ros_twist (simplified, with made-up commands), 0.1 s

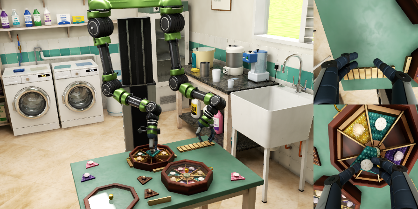R 438 11 901, 0 0 -100, -94 33 0, 23, tips 0 -20 145, 12 21 146, -12 20 146. L 430 331 923, 0 -1 -100, 3 -100 1, 36, tips 0 27 146, 12 -26 147, -12 -26 146. Base. Camera 2063 -218 1747, -93 15 -33, 17 98 -4

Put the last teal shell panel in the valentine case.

right_twist: {linear: {x: 0.036, y: 0.124, z: -0.046}, angular: {x: 0.00, y: 0.02, z: 0.25}}
right_gripper: {position: 0.008}
right_thumb: {thumb_x: 0.000, thumb_y: 0.000, thumb_z: 0.000}
right_index: {index_x: 0.000, index_y: 0.000, index_z: 0.000}
right_middle: {middle_x: 0.000, middle_y: 0.000, middle_z: 0.000}
left_twist: {linear: {x: 0.001, y: 0.004, z: -0.002}, angular: {x: 0.00, y: 0.00, z: 0.00}}
left_gripper: {position: 0.036}
left_thumb: {thumb_x: 0.000, thumb_y: 0.000, thumb_z: 0.000}
left_index: {index_x: 0.000, index_y: 0.000, index_z: 0.000}
left_middle: {middle_x: 0.000, middle_y: 0.000, middle_z: 0.000}
cmd_vel: {linear: {x: 0.000, y: 0.000}, angular: {z: 0.00}}
